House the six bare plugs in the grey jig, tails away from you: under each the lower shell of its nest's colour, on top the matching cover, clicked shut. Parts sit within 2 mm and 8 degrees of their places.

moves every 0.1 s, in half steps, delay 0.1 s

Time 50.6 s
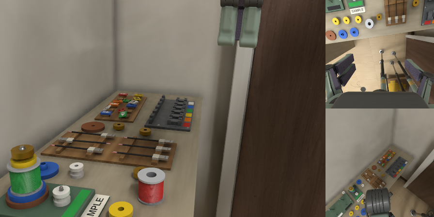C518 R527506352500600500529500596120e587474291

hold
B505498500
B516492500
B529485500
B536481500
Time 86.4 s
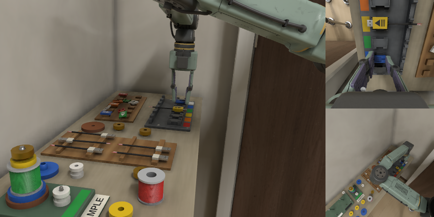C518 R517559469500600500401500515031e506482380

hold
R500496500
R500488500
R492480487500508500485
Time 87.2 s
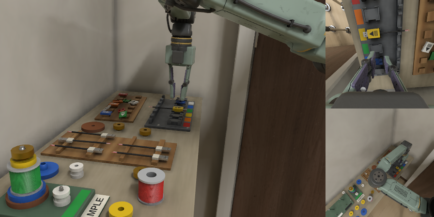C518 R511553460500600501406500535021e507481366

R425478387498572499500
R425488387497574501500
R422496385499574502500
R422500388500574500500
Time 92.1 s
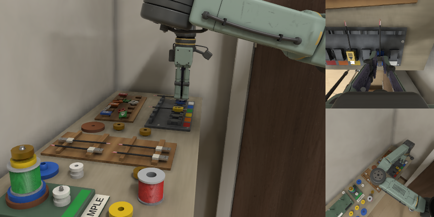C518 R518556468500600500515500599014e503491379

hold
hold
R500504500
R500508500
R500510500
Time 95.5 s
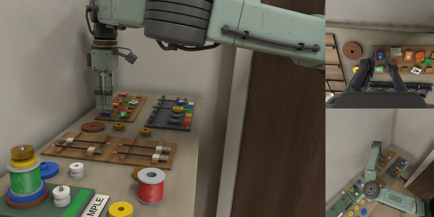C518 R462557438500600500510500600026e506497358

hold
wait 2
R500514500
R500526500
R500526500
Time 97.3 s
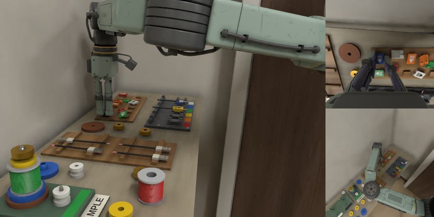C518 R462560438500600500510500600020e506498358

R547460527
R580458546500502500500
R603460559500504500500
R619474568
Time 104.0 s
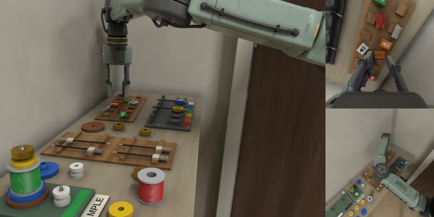C518 R466558469500600500404500471036e503490387

hold
R500500500
R500500500500500500490
hold
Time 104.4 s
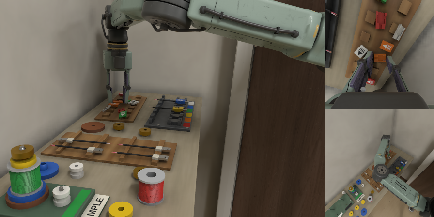C518 R466561469500600500404500471035e503491387

hold
hold
R500500500500500500492
hold
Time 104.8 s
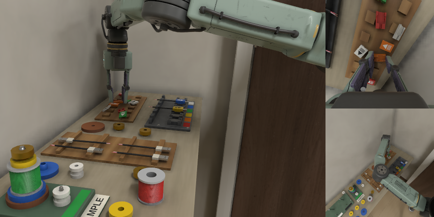C518 R466561469500600500404500471030e503491387

hold
hold
R500490500500500500504
R502480504500498500500
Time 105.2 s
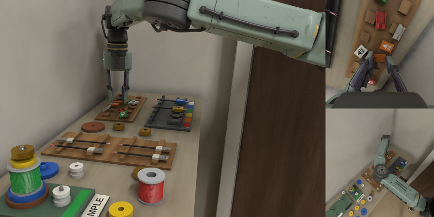C518 R466561469500600500404500471029e503491387

R510468517500490500500
R524464536500482500500
R543472561500468500500
R557484579500458500500
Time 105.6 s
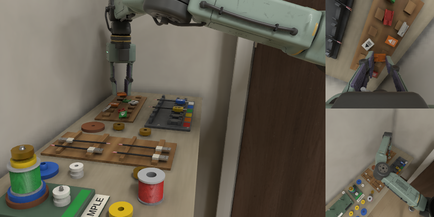C518 R470554475500600500409500459029e504487392

R558496581500458500500
R547504569500464500500
R528516541500476500500
R514520519
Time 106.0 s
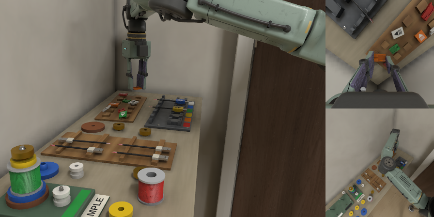C518 R480555489500600500422500437029e506487403

R504516505
R502506501502500501500
hold
hold
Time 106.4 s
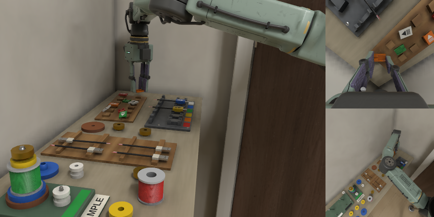C518 R480557490500600500423500436029e506487403

R498504499
R498510499502500501500
R500514500
R500514500
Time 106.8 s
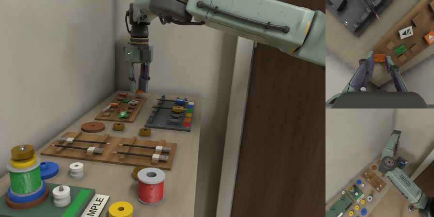C518 R480558490499600501423500436029e506488403

R500514500
R500512500
R500508500
R500506500
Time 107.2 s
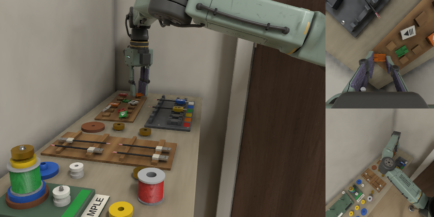C518 R480560490499600501423500436029e505489403

hold
hold
hold
R500500500500500500510
R500500500500500500505
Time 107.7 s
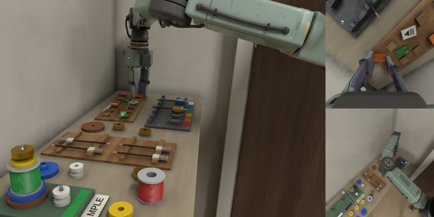C518 R480561490499600501423500436030e505489403

hold
hold
R500496500
R500486500
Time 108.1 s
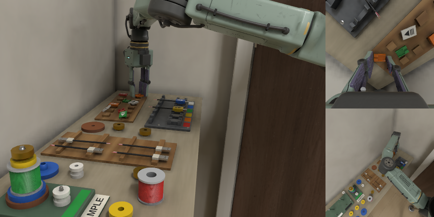C518 R480561490499600501423500436035e505489403

R500474500500512500492
R500464500500532500500
R501462498500558500500
R501464498498584499500
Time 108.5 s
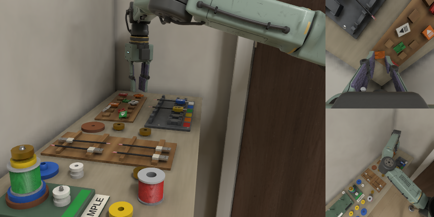C518 R480555490499600501414500448027e506488402

R501474498498598499500
R503488499498602499500
R501500498500604500500
R501510498500602500500
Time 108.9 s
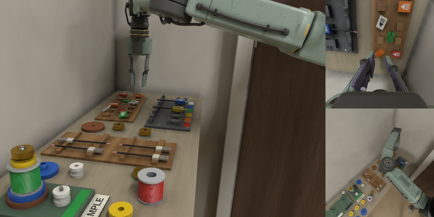C518 R481551489500600501401500514027e506488402

R501518498499596502500
R501522498499580502500
R501522498500558500500
R501520498500536500500
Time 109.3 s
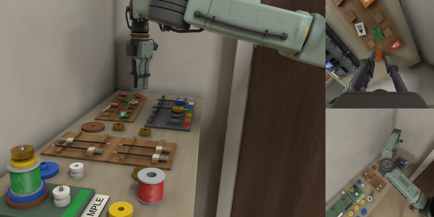C518 R481555489500600500430500572027e504492401

R500512500500518500500
hold
hold
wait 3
R500516500
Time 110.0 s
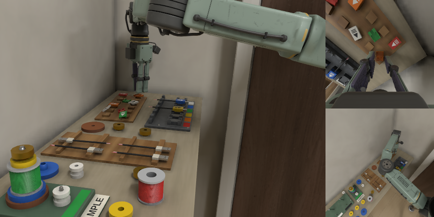C518 R481557489500600500436500577027e504493401

R500528500
R500526500
R500512500500500500489
hold
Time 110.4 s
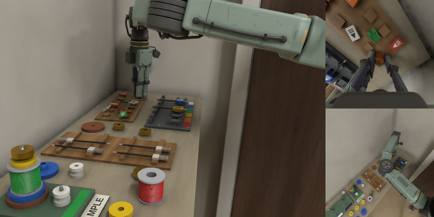C518 R481561489500600500436500577027e504495401

hold
hold
hold
R500500500500500500492
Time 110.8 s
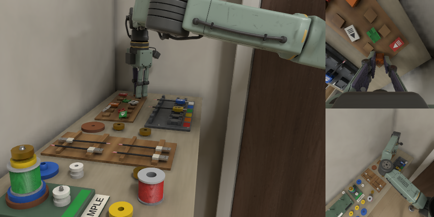C518 R481561489500600500436500577021e504495401

R500498500
R500490500
R501478498500498500500
R509460487500482500500
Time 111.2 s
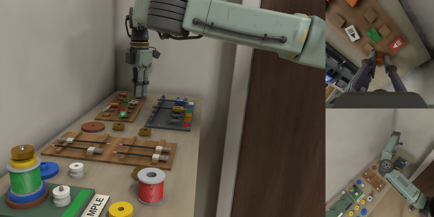C518 R481560489500600500436500577021e504494401

R518446471500462500504
R530452450500436500500
R541468431500412500500
R546488423499402497500
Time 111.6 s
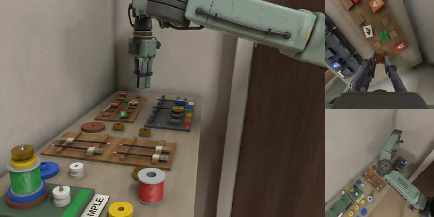C518 R485550482499600501415499552021e504486391

R549494419499398497500
R550498420499398497500e511474420
R550500420498396499500e513484419
R550506420499396497500e513492421
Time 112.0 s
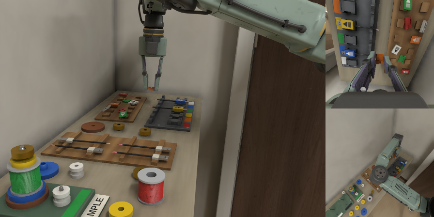C518 R495549465499600501401499484021e507481374

R547510421499396497500e513506419
R546516423500398500500e517502422
R546524423498400499500e519510428
R543524430498410499500e517518434
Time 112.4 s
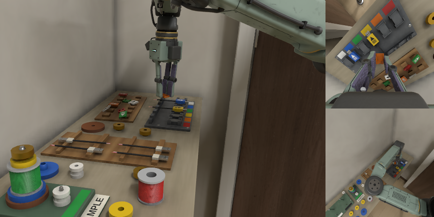C518 R505552449499600501437500422021e510481357

R537522440499422497500
R526518459499446497500
R514512476500466500500
R507508490500484500500
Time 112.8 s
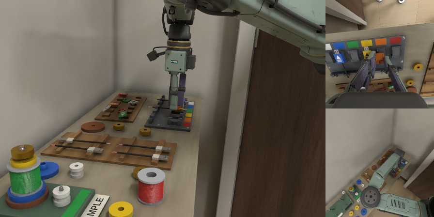C518 R512556439500600500480500402021e513482348

R503504495
hold
hold
R499504502
R497508501
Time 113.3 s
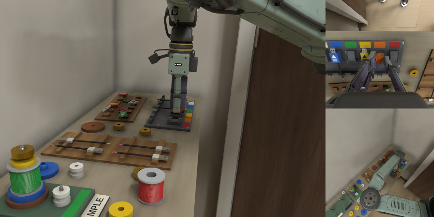C518 R512556437500600500485500401021e513482348

R497512501
R500510500
R500506500
R500504500
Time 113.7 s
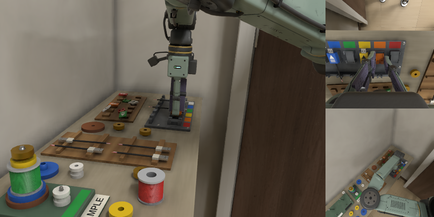C518 R512558438500600500485500401021e513483348

R500502500
hold
hold
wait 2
R500500500500500500510
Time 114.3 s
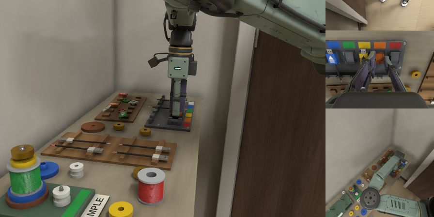C518 R512559438500600500485500401021e513483348

R500500500500500500505
hold
hold
R500496500
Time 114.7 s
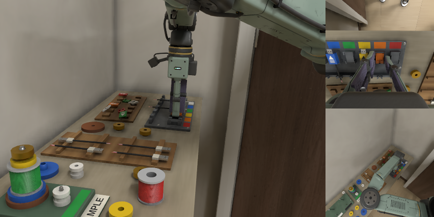C518 R512559438500600500485500401026e513483348

R500486500
R497476486500500500495
R492470463
R486466429
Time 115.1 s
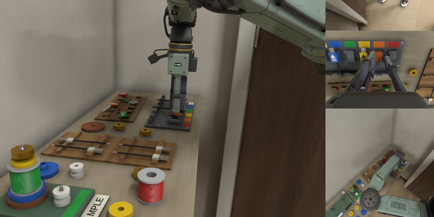C518 R511555434500600500485500401021e515481345

R479466400
R476476381
R476488374e582514399
R475500371e585526406
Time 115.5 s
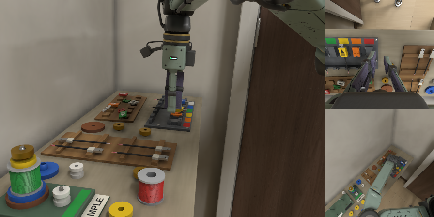C518 R507550415500600501485501401021e526481330

R474508372
R477518386
R481532409
R487536438497500501500
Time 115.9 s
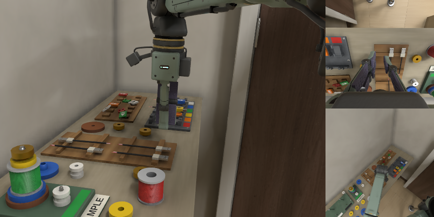C518 R502553389500600501485501401021e546487309

R493528464
R497514483
hold
hold
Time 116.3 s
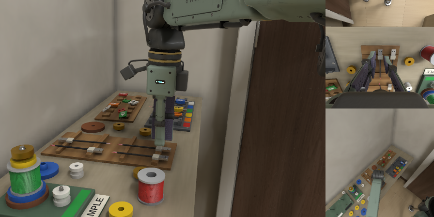C518 R501557384500600500485500401021e549489307

hold
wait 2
R497506501
R496512499
R496518499
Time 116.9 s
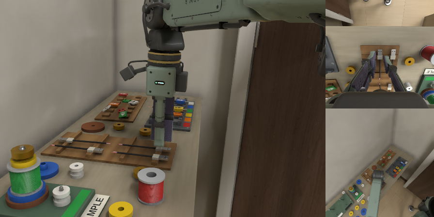C518 R501558384500600500485500401021e548490307

R497518501
R500514500
R500506500500500500489
hold
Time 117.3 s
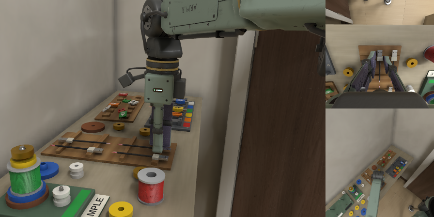C518 R501561384500600500485500401021e548491307

R500500500
hold
hold
hold
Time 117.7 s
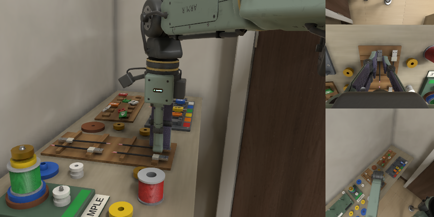C518 R501561384500600500485500401015e548491307

R500500500500500500494
R500492500500500500504
R502480504
R504466522
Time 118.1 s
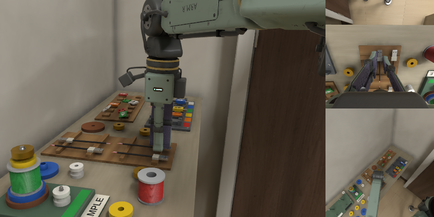C518 R501559384500600500485500401014e548490307

R510458546
R517458580
R525462605
R526476620
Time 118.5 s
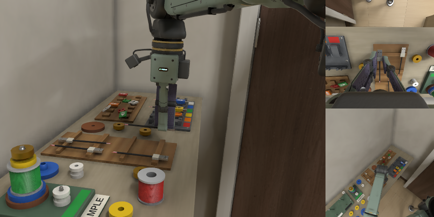C518 R503551396500600500485500401014e543486312

R527490626
R528502629e413488598
R528506621
R526516610
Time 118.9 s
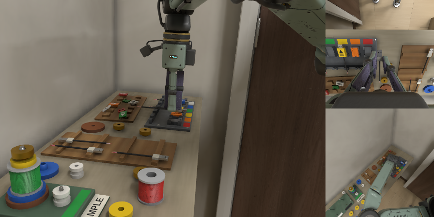C518 R510550424500600499485499401014e521480336

R520526587
R513530555
R507526529
R502516508
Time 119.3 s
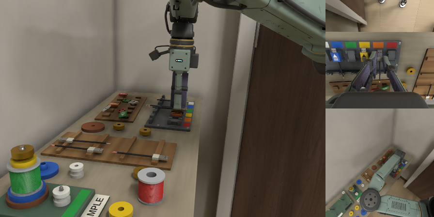C518 R513555437500600499485499401014e514480347

R499506502
hold
hold
R500504500
R498508499
